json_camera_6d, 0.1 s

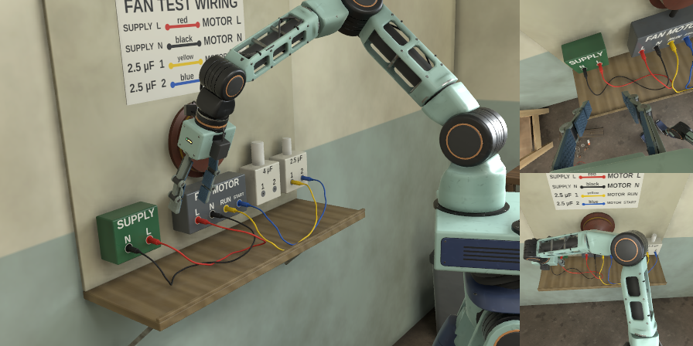R -146 52 1282, -27 82 50, 65 -22 72, 71. Camera 588, -5 -96 -26
{"arm": {"position": [-0.146, 0.052, 1.282], "rotation": [-0.706, -0.524, 0.477, 0.654, -0.224, 0.722], "gripper": 0.071}}

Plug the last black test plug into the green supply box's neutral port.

{"arm": {"position": [-0.133, 0.044, 1.280], "rotation": [-0.708, -0.515, 0.483, 0.656, -0.227, 0.720], "gripper": 0.081}}
